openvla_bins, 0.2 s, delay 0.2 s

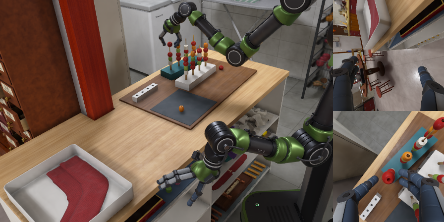R 19 -375 1711, -7 61 79, 100 3 7, 44, tips 0 -31 145, 12 30 147, -12 30 147. L 34 260 970, -74 64 20, 63 55 55, 126, tips 0 75 145, 12 -74 147, -12 -74 147. Base. Camera 861, -6 -83 -56

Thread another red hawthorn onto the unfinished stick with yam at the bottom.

128 128 128 128 128 129 90 128 128 128 128 128 128 128 128 128 128 128 128 128 128 128 255 128 128 128 128 128 128 128 128 128 128 128 128
